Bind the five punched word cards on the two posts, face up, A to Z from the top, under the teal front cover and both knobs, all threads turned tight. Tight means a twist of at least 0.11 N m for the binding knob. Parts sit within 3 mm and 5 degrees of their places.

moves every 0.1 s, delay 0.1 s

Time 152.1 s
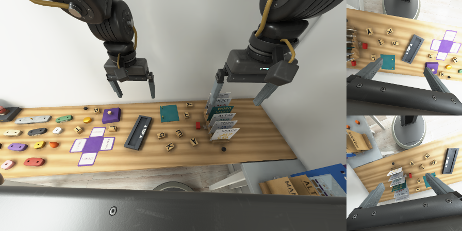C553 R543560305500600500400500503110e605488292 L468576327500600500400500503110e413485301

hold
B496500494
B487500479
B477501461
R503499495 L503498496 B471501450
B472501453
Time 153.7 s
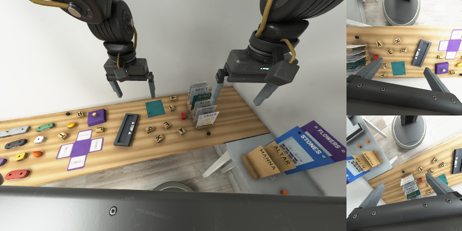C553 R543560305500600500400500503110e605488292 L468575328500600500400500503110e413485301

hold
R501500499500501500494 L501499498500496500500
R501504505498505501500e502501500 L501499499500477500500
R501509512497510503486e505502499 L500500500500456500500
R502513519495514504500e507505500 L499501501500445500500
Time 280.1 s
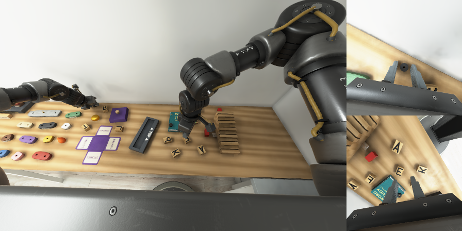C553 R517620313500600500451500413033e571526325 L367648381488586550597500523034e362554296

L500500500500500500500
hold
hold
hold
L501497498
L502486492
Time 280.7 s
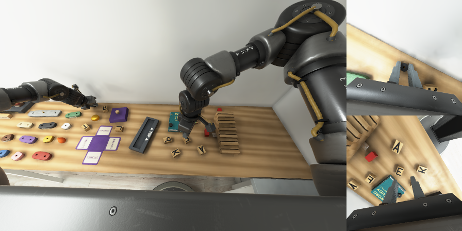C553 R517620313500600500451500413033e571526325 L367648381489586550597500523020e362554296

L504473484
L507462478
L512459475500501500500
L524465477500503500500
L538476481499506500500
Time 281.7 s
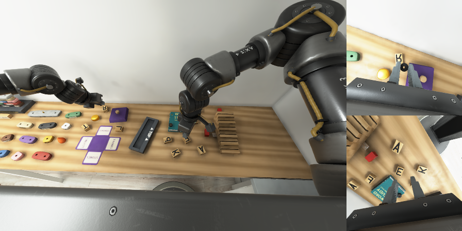C553 R517620313500600500451500413033e571527325 L397627366496586552600500508020e358543290

L554499492499509500500e521495526
L555498492500509499500e524494527
L556498492500509499500
L554498492500509500500
L554498492500509500500
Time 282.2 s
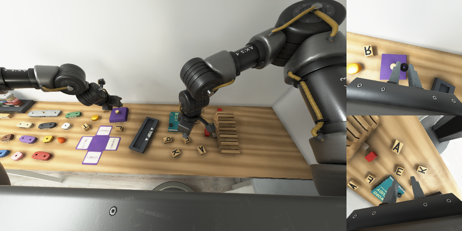C553 R517620313500600500451500413033e571526325 L425626362505586551600500492020e369540303

L554499492500508500500
L555499492499508500500e539494528
L555498492500509500500e541493526
L555498491500509500500e543494524
L555499491500509500500e544496522
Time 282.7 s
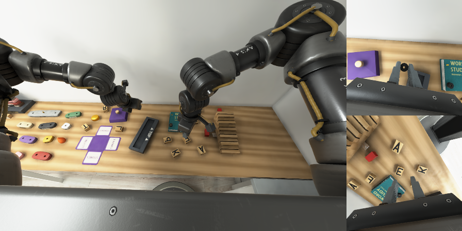C553 R517620313500600500451500413033e571526325 L454625358512586550597500476020e388537318

L554499492500509500500e544497519
L554498492500509500500e546499517
L554498492500509500500e545499514
L554498492500509499500e544498511
L551500493500508499500
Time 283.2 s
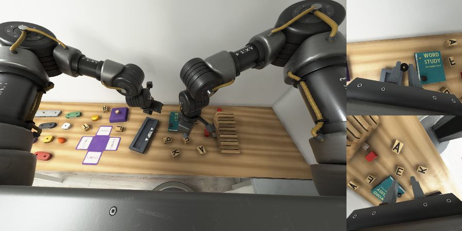C553 R517620313500600500451500413033e571527325 L482625354520586547592500461020e412536328

L538508499500506500500
L522516506
L510514507
L503507504
L500502500
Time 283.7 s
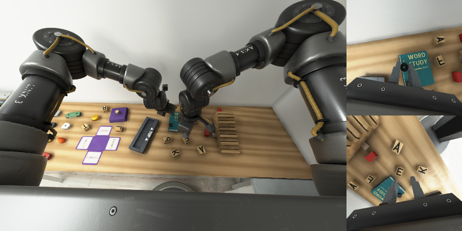C553 R517620313500600500451500413033e571526325 L497630354523586546589500455020e427540331

L500500499
hold
hold
R500500500
hold
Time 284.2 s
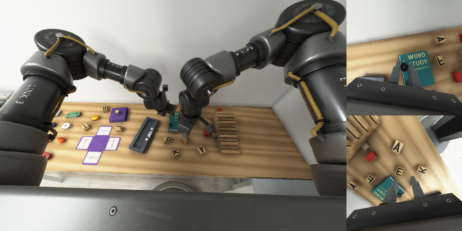C553 R517620313500600500451500413033e571526325 L497630354523586546589500455020e427541331

hold
L504506507
L507513514
L507517514
L505518509
L503515504
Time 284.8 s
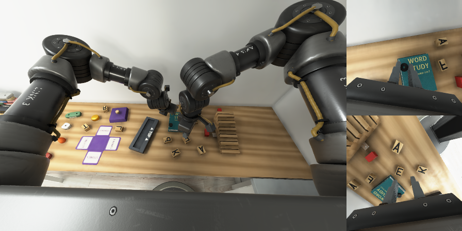C553 R517620313500600500451500413033e571526325 L499634359523586546589500455020e428545332

L501513500
L500510500
L500508500
L500504500
hold
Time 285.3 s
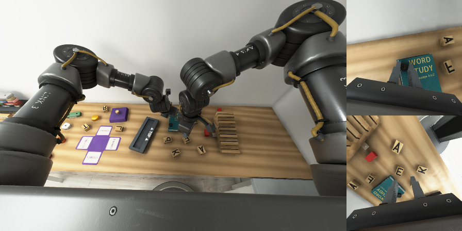C553 R517620313500600500451500413033e571526325 L499641360523586546589500455020e429550332

hold
L500500500500500500512
hold
hold
hold
hold
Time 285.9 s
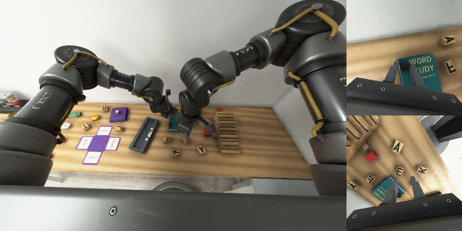C553 R517620313500600500451500413033e571526325 L499641360523586546589500455032e429551332

L500500499496500502500
L500501500491500504500
L500501501488500506500
L500502501486501508500
L500502500485500508500
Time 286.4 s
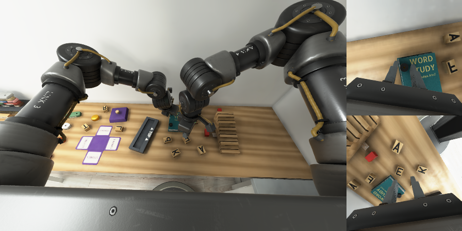C553 R517620313500600500451500413033e571526325 L499642360518592534589500454032e432549332

L500501500484500508500
L499501499484500508500
L499501498485500508500
L499501496487500507500
L500501497490500505500
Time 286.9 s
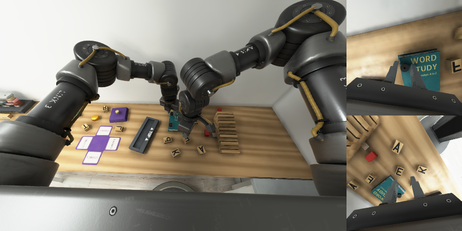C553 R517620313500600500451500413033e571526325 L499643359504600507589500454032e444548332

L500501498494500503500
hold
L499500500
hold
hold
hold
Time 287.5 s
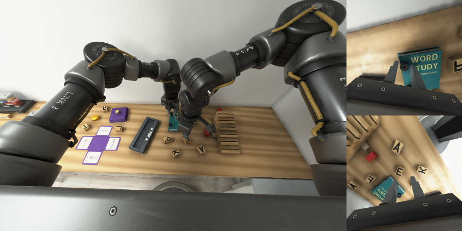C553 R517620313500600500451500413033e571526325 L499643359500600500589500454032e450548331

hold
L499500500500495500500
L499500500500476500500
L500500500500455500500e497508502
L500500500500445500500e499503500
L500500500500443500500
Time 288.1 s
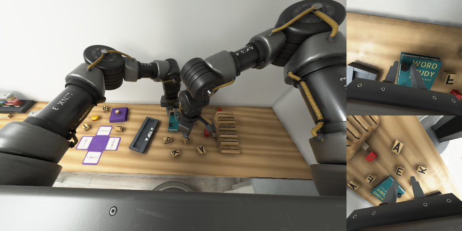C553 R517620313500600500451500413033e571526325 L499643359500600500600500496032e449550331

L501500500500442500500e500502501
L500500500500441500500e501497500
L500499500500442500500e501497501
L500500499500443500500e500499501
L500500499500442500500e500501501
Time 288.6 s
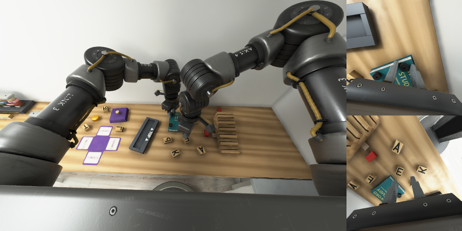C553 R517621313500600500451500413033e571528325 L499644359500600500554500584032e449552331

L500500500500441500500e500501501
L500499500500442500500e500500501
L500500500500442500500e501499500
L501499500500442500500e502498500
L500500500499442500500e501501501
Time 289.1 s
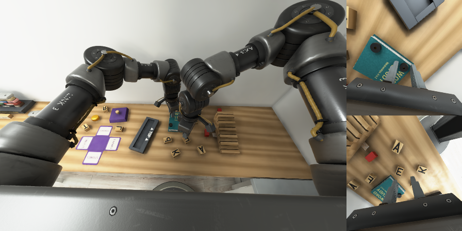C553 R517620313500600500451500413033e571527325 L499643359500600501455499589032e449551331

L500500500500441500500e499505501
L500500500500444500500e499502501
L500500499500453500500
L500499500500466500478
L499500500500480500500
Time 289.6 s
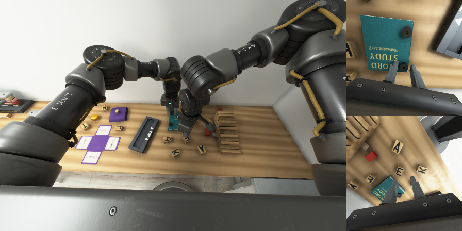C553 R517619313500600500451500413033e571525325 L499641359500600500401500516032e449550331

L499500500500492500500
L500500500
hold
hold
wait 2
L500500500500523500500
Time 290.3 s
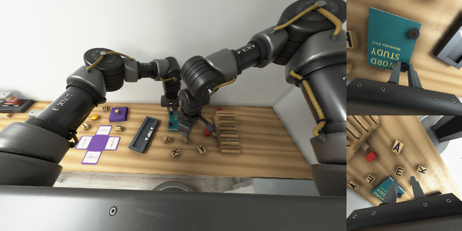C553 R517619313500600500451500413033e571525325 L498642359500600500400500504020e449552331

L500501500500545500500
L500501500500556500500
L501501500500557500500e505484499
L501502500500557500500
L500502500500557500500
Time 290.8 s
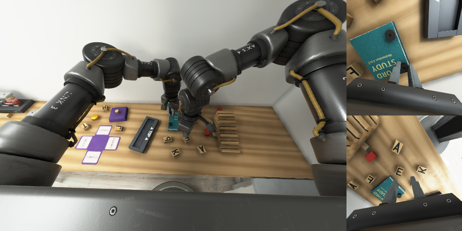C553 R517619313500600500451500413033e572525325 L499642359500600500428500569020e450547331

L500502499500557500500
L500502499500557500500e508485497
L500502499500558500500e506490498
L500502499500558500500
L500502499500557500500e501501500
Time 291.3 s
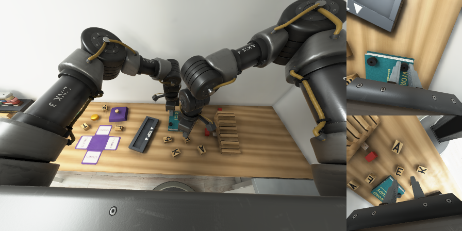C553 R517619313500600500451500413033e571525325 L499642359500600500521500598020e453540330

L500502499500557500500e501502500
L500502499500558500500e501501500
L500502499500557500500e501501500
L500502499500557500500e501502500
L500502499500557500500e501502500
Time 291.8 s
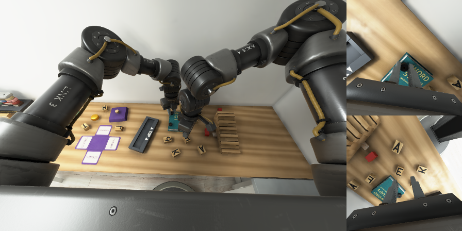C553 R517619313500600500451500413033e571525325 L499642359500600500595500532020e453539330

L500502499500558500500e501501500
L500502499500557500500e502501500
L500502499500557500500e501502500
L500502499500557500500e498505501
L500502499500558500500e499504501
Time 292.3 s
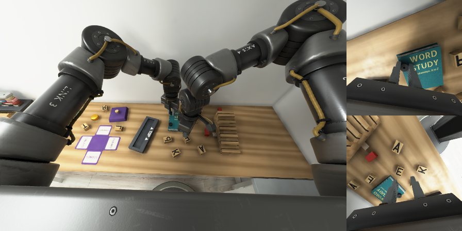C553 R517619313500600500451500413033e571525325 L499642359500600500577500436020e454539330

L500502500500558500500e502501500
L500502500500557500500e500501500
L500502500500557500500e500502500
L499502500500557500500e500501500
L500502500500557500500e500500500
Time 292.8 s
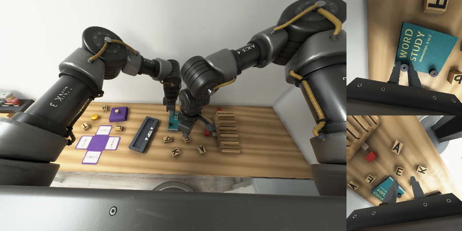C553 R517619313500600500451500413033e571525325 L499642359500600500484500401020e454540330

L500502500500557500500
L500502500500554500512
L500501500500534500500
L500500500500509500500
L500499500501478500500
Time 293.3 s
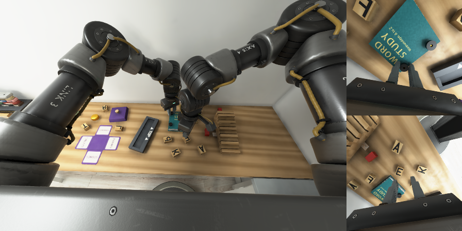C553 R517619313500600500451500413033e571526325 L499642359500600500413500452031e456537329

L499499500501455500500
L499500500500444500500
L500500500500442500500
L501500500500442500500
L500500500500441500500
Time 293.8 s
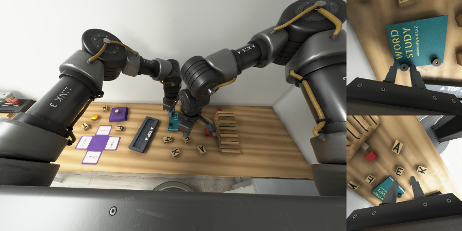C553 R517619313500600500451500413033e572525325 L499642359500600500466500406032e453542330

L499500500500442500500
L500500500500443500500
L500500500500442500500e496510502
L500500500500441500500
L500500499500441500500e498502501
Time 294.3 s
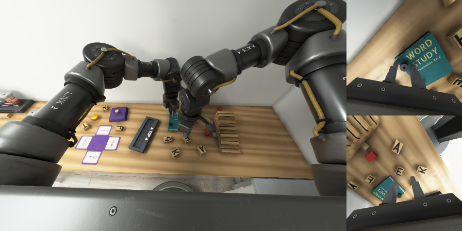C553 R517619313500600500451500413033e572525325 L499642359500600500564500423032e450549331

L500500500500441500500e500497501
L500499500500442500500e500497500
L500500500500442500500e500499500
L500500500500442500500
L500500500500442500500e500500500
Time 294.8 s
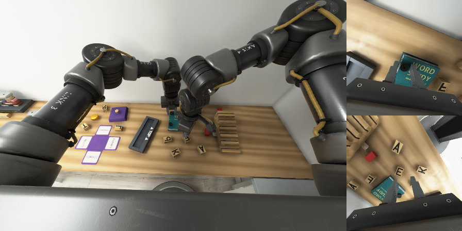C553 R517619313500600500451500413033e571526325 L498642359500600500598500518032e449549331

L500502499500442500500e501497500
L500499500500442500500
L500500499499442500500e500501500
L500498501500442500500e501497500
L500500500500442500500e501498500
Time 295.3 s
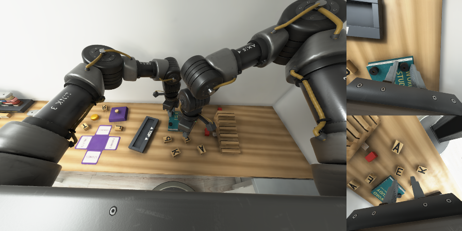C553 R517619313500600500451500413033e571526325 L498642359500600500534500594032e449550331

L500501499500443500500e500501499
L500499500500454500500
L500500500500467500478e500501500
L500500500500482500500
L500500499500493500500
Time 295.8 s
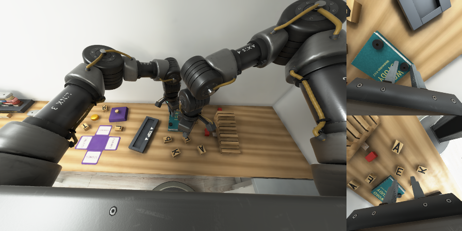C553 R517619313500600500451500413033e571525325 L498642359500600500450500587029e449550331

hold
hold
hold
hold
L500500500500522500500
L500501500500544500500
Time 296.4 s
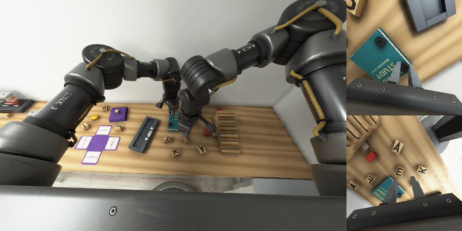C553 R517619313500600500451500413033e571525325 L498642359500600500447500585019e449550331

L500501500500555500500e507485498
L500501500500556500500
L500501500500556500500
L500501500500556500500
L500501500500555500500
